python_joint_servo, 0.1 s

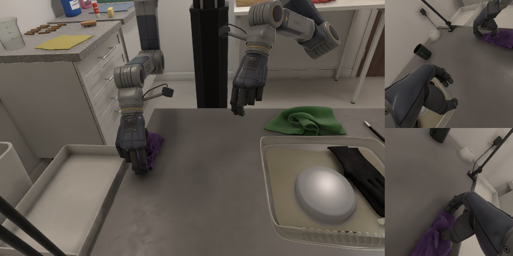R joints -2 22 -3 79 3 -64 -3, 576 -152 777, 1 0 -100, 99 13 1, 44, tips 14 17 124, 23 76 125, 6 76 125, -10 40 66, -22 39 59. L joints 51 43 -79 112 31 -79 25, 468 120 893, 0 0 -100, -94 34 0, 36, tips 15 -22 124, 24 -72 125, 6 -72 126, -10 -41 66, -21 -39 59. Torso joints 571. Base. Camera 1062 78 1267, -79 -14 -60, -11 99 -8
right.servo_j([-0.029, 0.383, -0.053, 1.382, 0.058, -1.110, -0.054])
right.gripper.move(0.044)
right.move_thumb(0.014, 0.017, 0.124)
right.move_index(0.023, 0.076, 0.125)
right.move_middle(0.006, 0.076, 0.125)
right.move_ring(-0.010, 0.040, 0.066)
right.move_little(-0.022, 0.039, 0.059)
left.servo_j([0.895, 0.756, -1.386, 1.955, 0.542, -1.387, 0.440])
left.gripper.move(0.036)
left.move_thumb(0.015, -0.022, 0.124)
left.move_index(0.024, -0.072, 0.125)
left.move_middle(0.006, -0.072, 0.126)
left.move_ring(-0.010, -0.041, 0.066)
left.move_little(-0.021, -0.039, 0.059)
torso.move(0.571)
base.move(0.000, 0.000, 0.000)

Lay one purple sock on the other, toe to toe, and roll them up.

right.servo_j([-0.030, 0.378, -0.053, 1.367, 0.059, -1.094, -0.055])
right.gripper.move(0.034)
right.move_thumb(0.015, 0.023, 0.124)
right.move_index(0.023, 0.072, 0.125)
right.move_middle(0.006, 0.071, 0.125)
right.move_little(-0.021, 0.039, 0.059)
left.servo_j([0.890, 0.758, -1.383, 1.950, 0.544, -1.386, 0.440])
left.move_middle(0.006, -0.071, 0.125)
